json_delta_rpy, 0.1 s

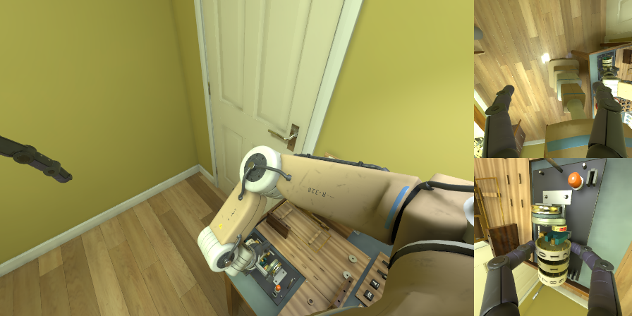R 293 -250 50, 10 -47 -88, -19 85 -48, 52, tips 0 -34 146, 0 34 146. L 401 161 530, 0 0 -100, 0 -100 0, 126, tips 0 75 146, 0 -74 147. Base. Head -30 40. Camera 90 -42 738, 66 -38 -65, -50 -87 0

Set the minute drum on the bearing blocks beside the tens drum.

{"right": {"grip": 0.43, "thumb": {"thumb_x": 0.0, "thumb_y": -4.3, "thumb_z": 0.5}, "index": {"index_x": 0.0, "index_y": 5.5, "index_z": 0.5}}}
